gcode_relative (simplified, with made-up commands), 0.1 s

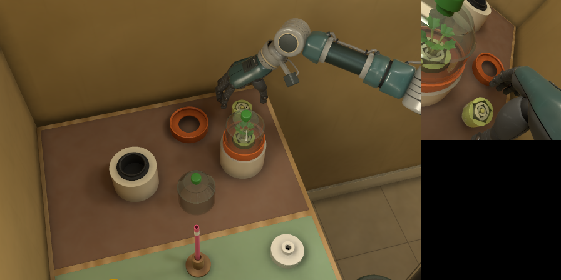R -94 -653 948, 0 1 -100, 62 -79 -1, 86, tips 15 -4 124, 21 97 126, 4 98 125, -12 98 122, -28 98 106. Base. Camera 664 -286 2013, -48 -29 -83, -52 85 0

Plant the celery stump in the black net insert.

G91 G1 X-0.7 Y0.1 Z-8.7 A0.0 B0.0 C0.0 S82.2
M100 (thumb) -0.1 4.5 0.0
M100 (index) 0.0 -2.2 0.0
M100 (middle) 0.0 -2.1 0.0
M100 (ring) 0.0 -2.7 0.2
M100 (little) -0.2 -1.4 1.2
